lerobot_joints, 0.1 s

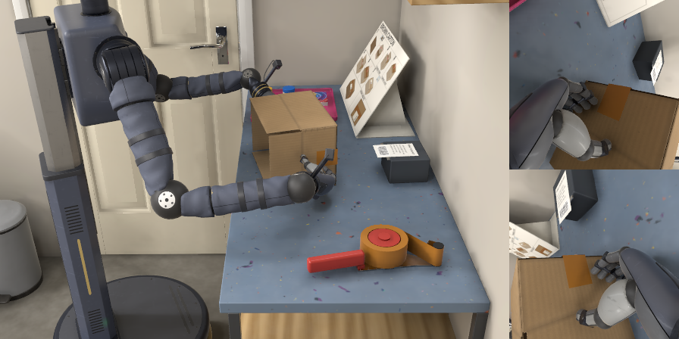R joints 4 33 19 82 95 -74 48, 519 -352 91, 18 98 0, 76 -14 -64, 60, tips 15 9 125, 21 84 125, 4 84 125, -12 85 121, -27 87 109. L joints 32 15 -32 78 78 -58 74, 575 -41 91, -19 -98 0, -64 12 76, 59, tips 15 -10 124, 21 -84 125, 4 -84 125, -13 -85 122, -27 -84 111. Torso joints 734. Base. Camera -130 -1658 889, 30 82 -49, 93 -36 -4
{"right_j1.pos": 3.8, "right_j2.pos": 33.5, "right_j3.pos": 18.6, "right_j4.pos": 82.4, "right_j5.pos": 94.5, "right_j6.pos": -73.9, "right_j7.pos": 48.4, "right_grip.pos": 62, "right_thumb_x.pos": 15.3, "right_thumb_y.pos": 8.9, "right_thumb_z.pos": 124.7, "right_index_x.pos": 20.6, "right_index_y.pos": 84.0, "right_index_z.pos": 125.1, "right_middle_x.pos": 4.4, "right_middle_y.pos": 83.8, "right_middle_z.pos": 125.2, "right_ring_x.pos": -12.2, "right_ring_y.pos": 84.6, "right_ring_z.pos": 121.4, "right_little_x.pos": -27.0, "right_little_y.pos": 87.3, "right_little_z.pos": 109.2, "left_j1.pos": 31.8, "left_j2.pos": 14.7, "left_j3.pos": -32.2, "left_j4.pos": 78.3, "left_j5.pos": 78.3, "left_j6.pos": -58.4, "left_j7.pos": 74.5, "left_grip.pos": 62, "left_thumb_x.pos": 15.1, "left_thumb_y.pos": -9.8, "left_thumb_z.pos": 124.0, "left_index_x.pos": 21.3, "left_index_y.pos": -83.9, "left_index_z.pos": 125.1, "left_middle_x.pos": 3.9, "left_middle_y.pos": -84.1, "left_middle_z.pos": 125.0, "left_ring_x.pos": -12.6, "left_ring_y.pos": -85.1, "left_ring_z.pos": 121.8, "left_little_x.pos": -27.0, "left_little_y.pos": -84.0, "left_little_z.pos": 110.6, "t1.pos": 733.7, "forward.pos": 0.0, "left.pos": 0.0, "turn_left.pos": 0.0}

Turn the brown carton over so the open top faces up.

{"right_j1.pos": 2.7, "right_j2.pos": 29.9, "right_j3.pos": 20.8, "right_j4.pos": 83.1, "right_j5.pos": 95.6, "right_j6.pos": -70.9, "right_j7.pos": 38.6, "right_grip.pos": 63, "right_thumb_x.pos": 15.4, "right_thumb_y.pos": 8.9, "right_thumb_z.pos": 124.7, "right_index_x.pos": 20.6, "right_index_y.pos": 83.9, "right_index_z.pos": 125.1, "right_middle_x.pos": 4.4, "right_middle_y.pos": 83.3, "right_middle_z.pos": 125.6, "right_ring_x.pos": -12.1, "right_ring_y.pos": 83.9, "right_ring_z.pos": 121.1, "right_little_x.pos": -27.0, "right_little_y.pos": 87.3, "right_little_z.pos": 109.2, "left_j1.pos": 29.3, "left_j2.pos": 13.6, "left_j3.pos": -31.2, "left_j4.pos": 79.0, "left_j5.pos": 78.8, "left_j6.pos": -53.1, "left_j7.pos": 65.0, "left_grip.pos": 62, "left_thumb_x.pos": 15.0, "left_thumb_y.pos": -10.3, "left_thumb_z.pos": 124.0, "left_index_x.pos": 21.3, "left_index_y.pos": -84.1, "left_index_z.pos": 125.1, "left_middle_x.pos": 3.9, "left_middle_y.pos": -83.9, "left_middle_z.pos": 125.1, "left_ring_x.pos": -12.6, "left_ring_y.pos": -85.0, "left_ring_z.pos": 121.8, "left_little_x.pos": -27.9, "left_little_y.pos": -87.3, "left_little_z.pos": 109.0, "t1.pos": 734.0, "forward.pos": 0.0, "left.pos": 0.0, "turn_left.pos": 0.0}
